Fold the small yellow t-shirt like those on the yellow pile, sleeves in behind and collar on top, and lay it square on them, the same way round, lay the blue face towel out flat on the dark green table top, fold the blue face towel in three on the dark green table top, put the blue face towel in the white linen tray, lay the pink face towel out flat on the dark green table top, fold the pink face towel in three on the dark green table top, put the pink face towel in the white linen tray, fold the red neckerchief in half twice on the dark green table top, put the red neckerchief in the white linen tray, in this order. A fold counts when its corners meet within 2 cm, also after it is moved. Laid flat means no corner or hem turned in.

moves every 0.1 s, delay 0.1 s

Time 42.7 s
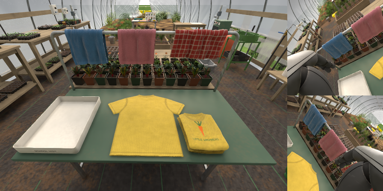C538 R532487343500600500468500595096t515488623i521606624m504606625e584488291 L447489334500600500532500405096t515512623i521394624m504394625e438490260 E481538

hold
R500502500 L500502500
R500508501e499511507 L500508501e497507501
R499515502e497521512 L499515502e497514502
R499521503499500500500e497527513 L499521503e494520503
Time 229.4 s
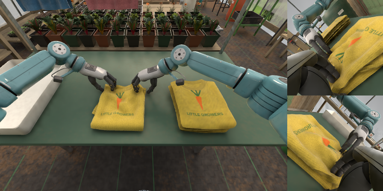C550 R502604343480598500402480503036t515521624i521572625m504572626e585559295 L460605346521598500402521503035t515478625i521428626m504428625e402562284 E500550

R500503500
Rt500502500m500501499 L501503500
hold
hold
R499503500 Lt501500500i500499499
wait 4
Rt500503500i500498500m500499500 Lt500496499i500501500m500503500
R499503500500500501500t500505500i500496500m500496501 L501503500500501499500t500494500i500503501m500505500
R498504500500500502500 L501503500499501498500
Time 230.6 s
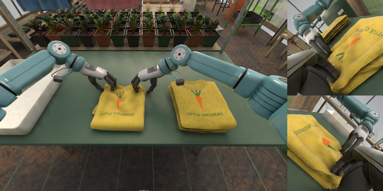C550 R502604343480598500402480503035t515522624i521572625m504573625e585559294 L461604346521598500402521503035t515478625i521428625m504428625e402562284 E500550

R498503500500500503500t500504500i500496500m500496500 L502503500499500498500t500496500i500504500m500505500
R498503500500500503500t500503500i500496500m500495500 L502503500500500498500t500495500i500506500m500505500
R497503500500500503500t500503500i500496500m500495500 L503503500500500497500i500506500m500505500
R497503500t500503500i500496500m500495500 L503503500500500497500t500496500i500505500m500505500
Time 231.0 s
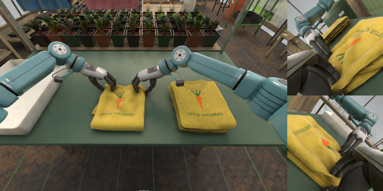C550 R501605343476597500403476503025t515527624i521567625m504568625e586561294 L461605346523597500403523504024t515473624i521432625m504434625e403563284 E500550

R497504500500500502500t500504500i500496500m500495500 L503503500500500497500t500496500i500506500m500505500
R497504500500500503500i500496500m500495500 L502503500500500497500t500495500i500506500m500505500
R498503500500500503500t500504500i500495500m500495500 L502503500t500495500i500506500m500505500
R497503500500500503500t500504500i500495500m500494500 L502503500500500498500t500495500i500507500m500505500
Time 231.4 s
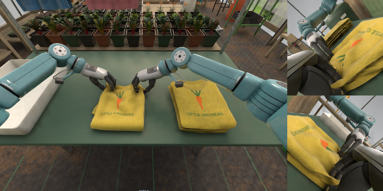C550 R500605343473596500404473503017t516530624i521563625m504562626e585562294 L463605346527596500404527504014t516468625i521438626m504440626e403564284 E500550

R497504500499500503500i500495500m500494500 L503503500500500497500t499494500i500508500m500506500
R497504500t499504500i500495500m500494500 L502503500499500497500t499494499i500508499m500506499
R498503500500500501500t500505500i500494500m500494499 Lt499493499i500509498m500506499
Ri500494500m500493499 L501504500t500497499i500505499m500507499
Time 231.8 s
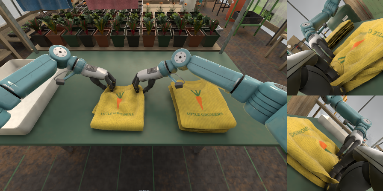C550 R499605343469595500405469504009t515532625i521558626m504557626e585564293 L464605346531595500405531504005t515465625i521444627m504446626e403565284 E500550

Rt500506499i500493499m500493499
Rt500503499i500493498m500493499 L500504500t500490497i499507497m500503498
Rt500504499i500495499m500497499 Lt502477492i498515494m501506496
R500505500t501516495i499490496m501494496 Lt503466486i498521490m501510494
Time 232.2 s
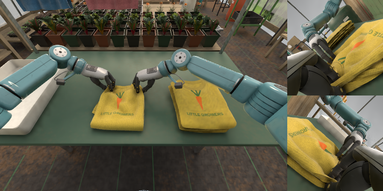C550 R499604343469595501405469503004t515534625i521553626m504552627e585564293 L464604346531595500405531504003t515466625i521447626m504449626e403565284 E500550

Rt502528489i498483492m501490494 Lt504464483i498524489m501512494
Rt504535484i497478489m501487493 Li498524488
hold
Lt504464483
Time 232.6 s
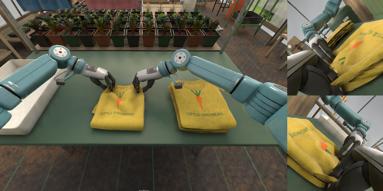C550 R499604343468595501405468503001t515536625i520551626m503552626e585564293 L464605345531595500405531504000t515464625i521447626m501450625e403565284 E500550

Rt504534484 Li497524488
hold
Ri497477489
R501504501
R501502500t504534484m503488494 L500501500501500501500
R501499500501500499500t504535484i497477488 L500498499
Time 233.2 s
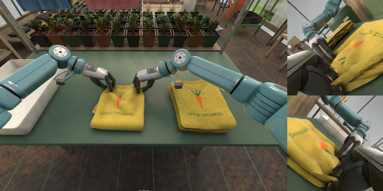C550 R499604343468595500405468503000t515536625i521551626m502551625e585564293 L464604346531595500405531503000t515464625i521448626m502450625e403565284 E500550

R501494500m503488494 L499493499502499500500
R502489499502501500500i497476488 L499488499503499500500
R501485498503501500500m503488493 L499486498503499500500
R501485498503501500500 L499485498503499500500
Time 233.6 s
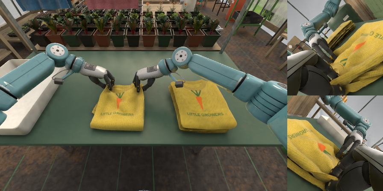C550 R499602342469595502405469503000t516537625i522551626m503550626e587562293 L464601345531595503405531504000t515464625i521447626m501450625e401564282 E500550

R501486499503501500500m501487493 L499486499503499500500
R501487499 L500487499503499500500
R500490499501500500500 L499490499502499500500
R500493499501500500500t503535483 L499493499
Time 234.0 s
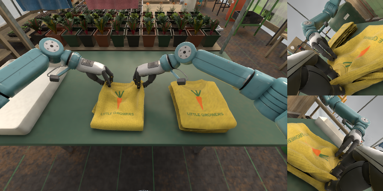C550 R499595342469595507405469503000t516536625i522551626m507550626e590560293 L464595344530595507405530503000t515464625i521447626m501450625e398563281 E500550

L500496499
R501499500
hold
hold
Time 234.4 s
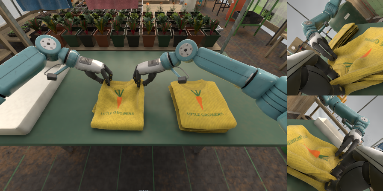C550 R500593342469595508405469503000t516536625i522551626m507550626e590559293 L463593344530595508405530503000t515464625i521447626m501450625e397562280 E500550

L500500500501500500500
hold
hold
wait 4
R500493498502500500500 L500494498500499500500
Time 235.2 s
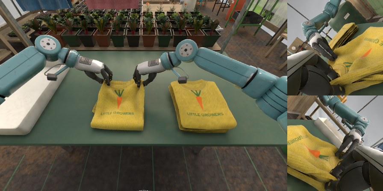C550 R500594342469595508405469503000t516536625i522551626m507550626e590559293 L463593344530595509405530504000t515464625i521447626m502450625e397562280 E500550

R499486495503500499500 L500487495502498500500
R500479492504500499500e509485500 L500479491503498500500
R500476489504500500500e511484499 L500475488503498499500
R500473488505500500500 L499474486504498499500
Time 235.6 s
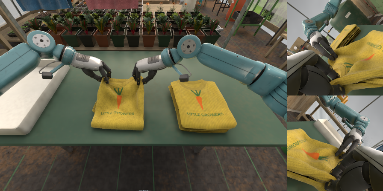C550 R500587339470595512405470502000t516536625i522551626m507550626e593555293 L463587342530595513405530502000t515464625i521447626m501450625e394561278 E500550

R499474486505500500500 L499474485504498500500
R499474485505500500500 L500475484504497500500e484487488
R500475485505500500500 L500475483504497499500
R501476483504501500500 L500476481504498499500
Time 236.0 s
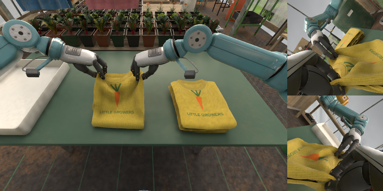C550 R499575333470593519405470500000t516536625i522551626m507550626e597549292 L463576335530593520405530500000t515464625i521447626m501450625e388556273 E500550

R500477481503501500500 L500477481503499500500
R500479479503501500500 L500479479503499500500
R500480478503501500500e510484495 L500480478503499500500
R500481478503501500500e509484495 L500481477503499500500
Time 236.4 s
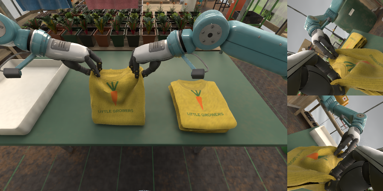C550 R499566325470592525405470500000t516536625i522551626m507550626e601543290 L463566327529592526405531499000t515464625i521447626m501450625e382552268 E500550

R500481477503500500500e507486496 L500480478503499499500
R500480478503501500500 L500480479503499499500
R500478479503501500500 L501479479503500500500
R501477481 L502477481
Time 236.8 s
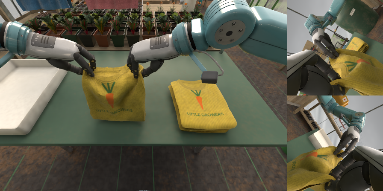C550 R499557316471591530405469500000t516536625i522551626m507550626e605537288 L463557317529591531405531499000t515464625i521447626m501450625e378548262 E500550

R502477483 L502476483500500500500
R504476484500500500500 L504476484
R506475485 L506476485
R507476486 L507477487
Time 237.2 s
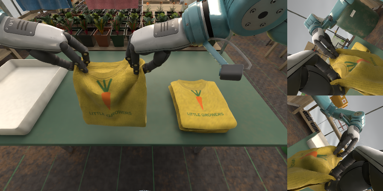C550 R501547308471590531405469500000t516536625i522551626m507550626e606531287 L465547310529590532405531500000t515464625i521447626m501450625e376544260 E500550

R507479489 L508479489e502489505
R506484492 L507483492
R504488495 L505488495
R502494498 L502494498
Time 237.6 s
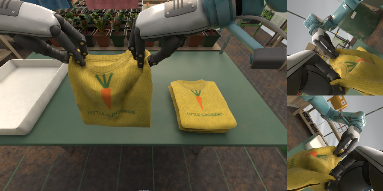C550 R504539304471590531405470500000t516536625i522551626m507550626e608526285 L467539306529590531405531500000t515464625i521447626m501450625e378540263 E500550

hold
hold
hold
hold
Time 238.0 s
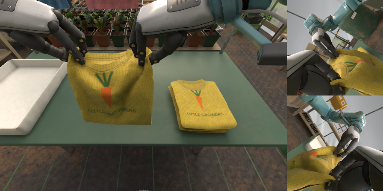C550 R504538304471591531405470500000t516536625i522551626m507550626e608526285 L468538305529590531405531500000t515464625i521447626m501450625e378539263 E500550

hold
hold
hold
hold
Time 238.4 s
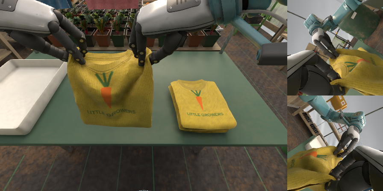C550 R504538304471591531405470500000t516536625i522551626m507550626e608526285 L468538305529590531405531500000t515464625i521447626m501450625e378539263 E500550

hold
hold
hold
R507499499 L507499499
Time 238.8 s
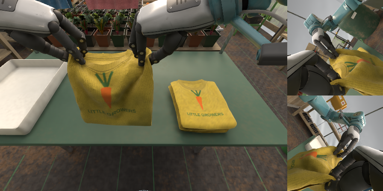C550 R504538304471591531405470500000t516536625i522551626m507550626e608526285 L468538306529590531405531500000t515464625i521447626m501450625e378539263 E500550

R515498498 L515498498
R524497497e520502484 L524497497
R529496497499500500500 L529496497499500500500
R531496497 L531496496
